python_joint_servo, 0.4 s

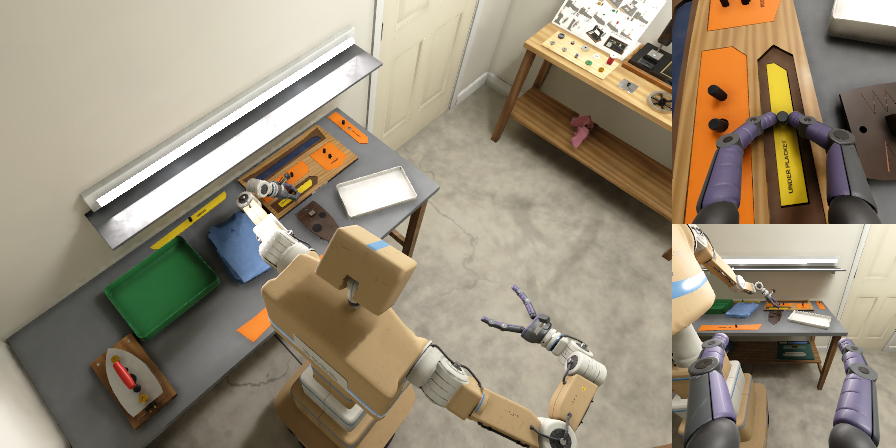R joints 36 72 -29 94 -58 59 132, 368 -282 332, 10 98 -17, 99 -10 -4, 126, tips 0 -74 146, 0 74 147. L joints 24 31 80 42 -64 -62 58, 403 623 27, 67 -12 -73, -20 -98 -2, 12, tips 0 13 145, 0 -15 146. Torso joints 539. Base. Camera -353 -266 1684, 39 34 -86, 66 -76 0
right.servo_j([0.628, 1.251, -0.500, 1.636, -1.015, 1.024, 2.307])
right.gripper.move(0.126)
right.move_thumb(0.000, -0.074, 0.146)
right.move_index(0.000, 0.074, 0.147)
left.servo_j([0.424, 0.533, 1.389, 0.735, -1.111, -1.074, 1.013])
left.gripper.move(0.012)
left.move_thumb(0.000, 0.013, 0.145)
left.move_index(0.000, -0.015, 0.146)
torso.move(0.539)
base.move(0.000, 0.000, 0.000)

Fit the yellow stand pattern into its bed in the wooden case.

right.servo_j([0.626, 1.252, -0.498, 1.637, -1.014, 1.025, 2.308])
left.servo_j([0.433, 0.511, 1.449, 0.849, -1.212, -1.140, 1.143])
left.gripper.move(0.045)
left.move_thumb(0.000, 0.033, 0.145)
left.move_index(0.000, -0.028, 0.146)
